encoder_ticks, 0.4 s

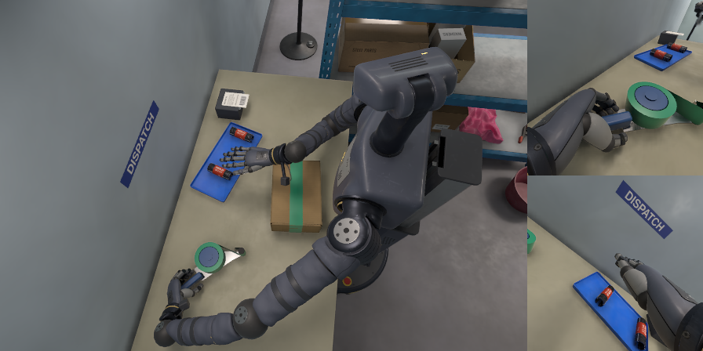R joints 19 14 -56 130 161 86 -135, 445 5 158, 38 8 -92, 90 18 39, 29, tips 55 104 74, 27 142 99, 5 153 102, -18 145 98, -40 123 85. L joints 60 51 -92 32 -23 74 117, 528 421 30, -32 -53 -79, -85 52 0, 45, tips 15 -17 124, 22 -77 125, 5 -77 125, -12 -78 121, -28 -77 109. Torso joints 695. Base. Camera 183 430 1164, 18 -38 -91, -95 -29 -7
2264,2212,1414,3522,3877,3026,514,29,55,104,74,27,142,99,5,153,102,-18,145,98,-40,123,85,2729,2626,1000,2410,1781,2891,3383,45,15,-17,124,22,-77,125,5,-77,125,-12,-78,121,-28,-77,109,695,0,0,2048

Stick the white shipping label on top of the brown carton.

2264,2212,1414,3523,3876,3027,514,29,55,103,75,27,144,96,4,153,103,-18,145,98,-40,122,86,2736,2639,998,2435,1778,2882,3392,46,15,-16,124,21,-77,125,4,-77,125,-12,-78,121,-28,-80,109,695,0,0,2048
